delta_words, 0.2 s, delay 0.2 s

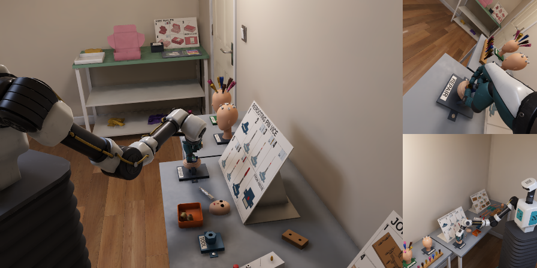R -77 713 1286, -1 100 6, -16 -6 99, 7, tips 20 32 106, 18 62 108, 7 45 69, -10 41 62, -21 40 56. Base. Camera 778, -2 42 91, 100 4 0

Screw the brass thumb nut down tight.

R right 0 tipaway 0 close 5t487503500i511495500m500500499r500500499l500500500 B500500500
